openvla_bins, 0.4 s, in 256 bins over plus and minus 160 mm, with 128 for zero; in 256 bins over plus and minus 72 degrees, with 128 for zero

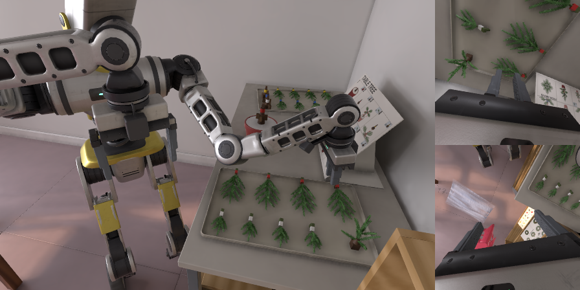R -142 33 468, -1 83 56, 89 -25 38, 110. L 319 86 691, 17 79 59, 2 -61 80, 25. Base. Camera 1376, 1 -83 -56

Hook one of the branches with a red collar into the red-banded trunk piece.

128 128 128 128 128 128 255 145 126 142 145 166 166 58 128 128 128
